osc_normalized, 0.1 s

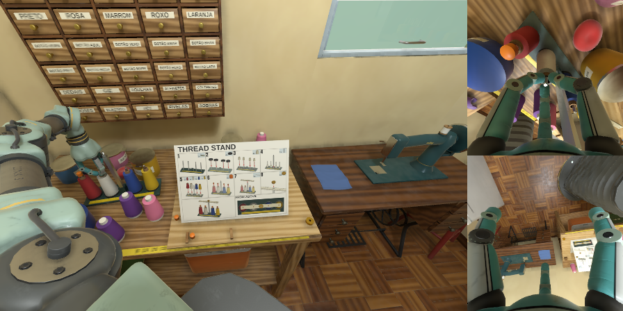R 336 -336 1405, 0 0 -100, 0 100 0, 142, tips 0 -82 147, 71 41 147, -71 41 147. L 241 805 985, -1 -1 -100, 82 58 -1, 9, tips 0 15 147, 9 -3 147, -11 -7 147. Base. Camera 93 50 1535, 63 43 -65, 57 -82 0

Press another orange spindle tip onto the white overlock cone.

[0.000, -0.004, -0.001, 0.000, 0.000, 0.000, -1.00, 0.000, 0.000, 0.000, 0.000, 0.000, 0.000, 0.000, 0.000, 0.000, 0.000, -0.002, 0.002, 0.000, 0.000, 0.000, 1.00, 0.000, -0.066, -0.046, -0.082, 0.048, -0.084, 0.084, 0.049, -0.077, 0.000, 0.000, 0.000]
